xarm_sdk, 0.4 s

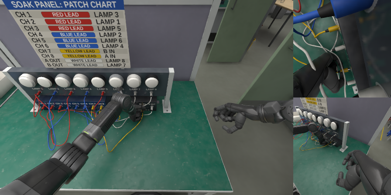R 349 -281 1027, -20 46 -86, 95 31 -6, 13, tips 17 27 106, 17 67 108, 6 44 74, -10 40 66, -21 39 59. L 561 15 835, 37 -80 -47, 9 -48 87, 1, tips 17 -35 106, 21 -56 108, 6 -46 62, -10 -44 55, -22 -42 51. Base. Head 0 47. Camera 71 -2 1485, 68 0 -73, 0 -100 0
right.set_servo_cartesian([348.9, -280.5, 1027.4, -176.2, -30.1, 106.0])
right.set_gripper_position(115)
right.move_thumb(17.4, 27.3, 106.1)
right.move_index(17.4, 66.8, 107.9)
right.move_middle(6.4, 43.8, 73.8)
right.move_ring(-9.7, 40.4, 65.7)
right.move_little(-21.0, 39.3, 59.2)
left.set_servo_cartesian([561.4, 14.9, 835.2, 118.4, -6.1, 21.9])
left.set_gripper_position(7)
left.move_thumb(16.5, -35.0, 106.4)
left.move_index(21.1, -55.8, 108.1)
left.move_middle(6.5, -45.8, 61.7)
left.move_ring(-10.2, -43.7, 55.4)
left.move_little(-21.9, -41.6, 50.7)
base.move(0.0, 0.0, 0.0)
head.move(0.0, 47.0)

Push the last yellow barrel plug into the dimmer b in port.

right.set_servo_cartesian([348.8, -280.5, 1027.5, -176.1, -30.1, 105.9])
right.set_gripper_position(114)
right.move_index(17.1, 67.3, 107.9)
right.move_middle(6.4, 43.8, 73.2)
right.move_ring(-9.8, 40.4, 65.2)
right.move_little(-21.4, 39.3, 58.6)
left.set_servo_cartesian([567.2, 14.5, 839.1, 118.2, -6.7, 23.2])
left.set_gripper_position(0)
left.move_thumb(19.5, -50.2, 97.3)
left.move_index(21.4, -41.0, 98.5)
left.move_middle(6.5, -44.8, 62.7)
left.move_ring(-10.3, -43.7, 55.1)
left.move_little(-21.3, -41.5, 51.0)
